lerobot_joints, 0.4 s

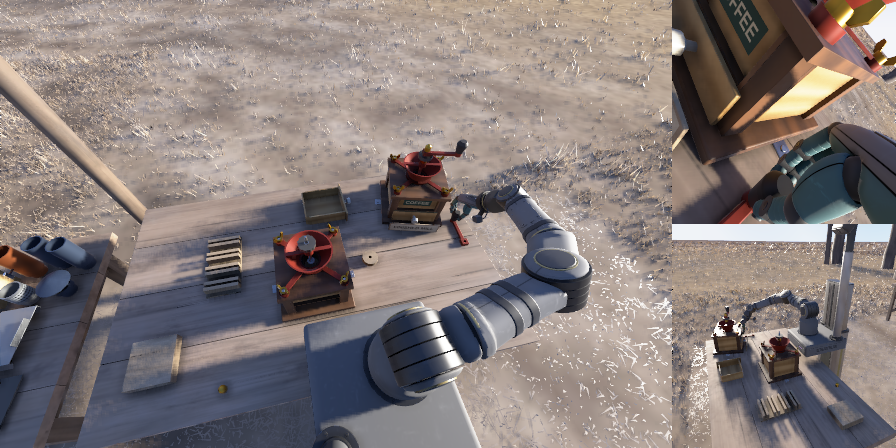R joints -95 -79 -120 67 -33 41 -57, 462 -380 821, 1 0 -100, 98 19 1, 21, tips 15 23 106, 18 58 107, 4 56 107. Torso joints 561. Base. Head -11 54. Camera 10 143 1524, 57 -12 -81, -20 -98 0
{"j1.pos": -94.9, "j2.pos": -79.2, "j3.pos": -120.4, "j4.pos": 66.8, "j5.pos": -33.1, "j6.pos": 41.1, "j7.pos": -57.2, "grip.pos": 26, "thumb_x.pos": 14.6, "thumb_y.pos": 23.5, "thumb_z.pos": 106.4, "index_x.pos": 17.9, "index_y.pos": 58.2, "index_z.pos": 106.6, "middle_x.pos": 4.0, "middle_y.pos": 56.4, "middle_z.pos": 107.4, "t1.pos": 561.5, "forward.pos": 0.0, "left.pos": 0.0, "turn_left.pos": 0.0, "pan.pos": -11.5, "tilt.pos": 54.3}

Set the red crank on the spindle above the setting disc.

{"j1.pos": -94.2, "j2.pos": -77.1, "j3.pos": -119.6, "j4.pos": 67.9, "j5.pos": -32.8, "j6.pos": 42.1, "j7.pos": -56.1, "grip.pos": 8, "thumb_x.pos": 15.7, "thumb_y.pos": 51.4, "thumb_z.pos": 96.4, "index_x.pos": 17.0, "index_y.pos": 47.8, "index_z.pos": 104.1, "middle_x.pos": 4.4, "middle_y.pos": 41.1, "middle_z.pos": 101.4, "t1.pos": 561.5, "forward.pos": -0.2, "left.pos": 0.0, "turn_left.pos": 0.0, "pan.pos": -11.5, "tilt.pos": 54.2}
